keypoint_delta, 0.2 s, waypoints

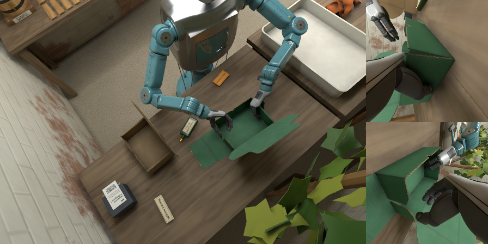R 84 1031 346, 35 64 -68, 86 7 51, 30, tips 15 24 124, 21 69 125, 4 69 125. L 286 1122 462, 28 84 -47, 80 7 60, 4, tips 12 -37 123, 21 -55 124, 4 -57 124. Base. Camera 1927, -11 93 36, 99 11 0

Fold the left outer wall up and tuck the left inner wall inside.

R501501499503501502495500497t500500500i500500500m500500500 L500518500497500499504501505t505486495i499508497m500503499 B500500500
